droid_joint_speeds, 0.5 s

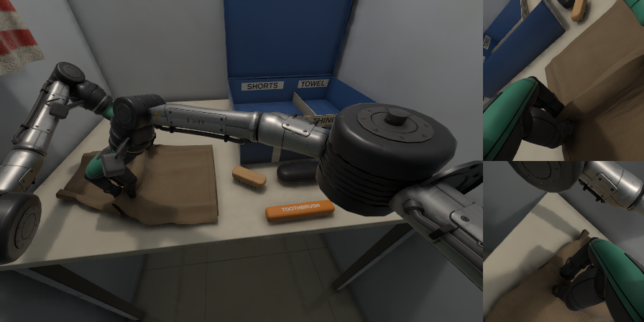R joints 111 -11 -92 61 -71 54 150, 496 269 47, 3 1 -100, -11 99 1, 2, tips 15 32 124, 22 49 125, 6 49 126, -13 48 122, -28 49 110. L joints 85 27 -16 47 65 -103 -77, 677 298 47, 3 1 -100, -17 98 0, 1, tips 18 -36 123, 16 -54 125, 3 -51 126, -12 -48 122, -28 -49 109. Torso joints 103. Base. Head 0 22. Camera 238 0 374, 75 0 -66, 0 -100 0

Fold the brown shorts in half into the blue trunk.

[0.12, 0.09, 0.04, 0.15, -0.02, -0.02, 0.10, 1.00, 0.000, 0.000, 0.000, 0.000, 0.000, 0.000, 0.000, 0.000, 0.000, 0.000, 0.000, 0.000, 0.000, 0.000, 0.000, 0.01, 0.02, 0.04, 0.18, 0.02, -0.04, 0.09, 1.00, 0.000, -0.002, 0.000, 0.000, 0.003, -0.001, 0.000, 0.002, 0.000, 0.000, 0.000, 0.000, 0.000, 0.000, 0.000, 0.000, 0.000, 0.000, 0.000, 0.00, 0.00]
